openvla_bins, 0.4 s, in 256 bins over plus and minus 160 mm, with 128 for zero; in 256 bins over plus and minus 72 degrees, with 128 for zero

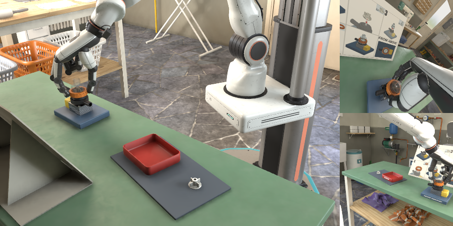R -299 -79 1163, 3 87 48, -99 9 -10, 50, tips 21 30 177, 34 101 178, 9 101 178, -14 58 81, -31 59 74. Camera 1355, -2 -88 -47

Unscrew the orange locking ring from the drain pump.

128 127 128 128 100 113 66 128 128 128 128 128 128 128 128 128 128 129 127 128 129 127
